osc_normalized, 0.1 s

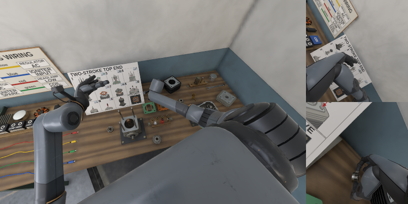R 589 -337 31, -8 -21 -97, 93 -35 0, 20, tips 17 21 108, 26 70 109, 6 45 64, -14 43 57. L 549 -1 356, 37 -92 -10, -83 -38 40, 96, tips 17 13 122, 29 -106 123, 6 -107 125, -18 -107 121. Base. Camera 112 -34 738, 48 -27 -83, -48 -88 0

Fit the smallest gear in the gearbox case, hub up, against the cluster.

[0.005, 0.017, 0.004, 0.058, -0.021, -0.050, 0.89, 0.000, 0.000, 0.000, 0.000, 0.000, 0.000, 0.000, 0.000, 0.000, 0.000, 0.000, 0.000, 0.000, 0.000, 0.000, 0.000, 0.000, 0.000, -1.00, 0.000, 0.000, 0.000, 0.000, 0.000, 0.000, 0.000, 0.000, 0.000, 0.000, 0.000, 0.000, 0.000, 0.000, 0.000]
